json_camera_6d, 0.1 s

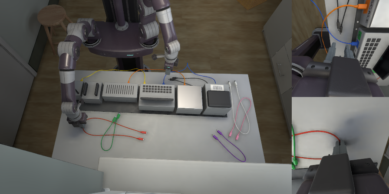R -374 168 1166, 2 53 85, -100 1 2, 3. L 135 -161 1190, 2 40 91, -23 89 -39, 30. Base. Camera 1139, -2 -41 -91
{"right": {"position": [-0.374, 0.168, 1.166], "rotation": [-0.005, 0.849, -0.529, -1.000, 0.007, 0.020], "gripper": 0.003}, "left": {"position": [0.135, -0.161, 1.190], "rotation": [0.974, 0.200, -0.106, -0.225, 0.893, -0.390], "gripper": 0.030}, "base": [0.000, 0.000, 0.000]}

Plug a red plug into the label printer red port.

{"right": {"position": [-0.373, 0.167, 1.163], "rotation": [-0.005, 0.840, -0.542, -1.000, 0.006, 0.019], "gripper": 0.000}, "left": {"position": [0.135, -0.161, 1.190], "rotation": [0.974, 0.200, -0.106, -0.225, 0.893, -0.389], "gripper": 0.030}, "base": [0.000, 0.000, 0.000]}
